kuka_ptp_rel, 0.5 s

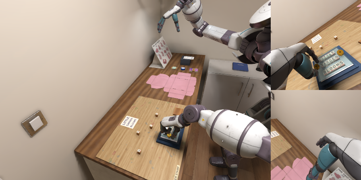R joints 115 60 -47 115 -101 107 -134, 620 -311 1375, 0 0 -100, 100 0 0, 119, tips 21 -14 152, 30 130 154, 6 130 155. L joints 99 80 -91 126 54 -49 43, 602 336 937, 0 0 -100, -97 26 0, 10, tips 12 -37 153, 33 -79 155, 9 -55 88. Torso joints 474. Base. Camera 642 915 1644, 19 -81 -56, -98 -18 -8

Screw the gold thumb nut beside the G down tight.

L: GRIP(0.0)
L: SET_thumb({thumb_x 1.9, thumb_y -13.1, thumb_z -2.8})
L: SET_index({index_x -0.5, index_y 13.3, index_z -2.0})
